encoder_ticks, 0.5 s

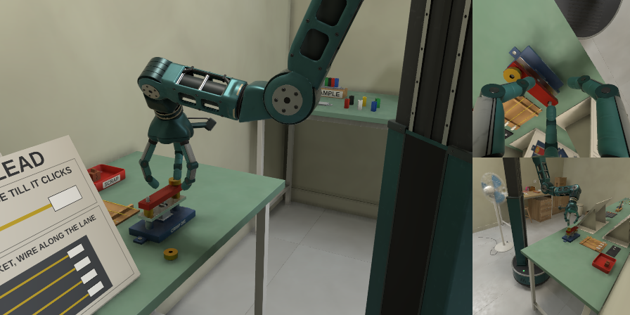R joints 37 14 86 -36 -92 -105, 360 -278 128, 2 5 -100, 44 90 6, 60, tips 0 -38 152, 33 19 152, -33 19 153. Torso joints 817. Base. Camera 512 648 514, -29 -90 -34, -95 31 1
2465,2210,3028,1638,997,855,60,0,-38,152,33,19,152,-33,19,153,817,0,0,2048

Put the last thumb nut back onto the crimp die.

2381,2099,3134,1734,1192,559,61,0,-38,152,33,20,152,-34,20,152,817,0,0,2048
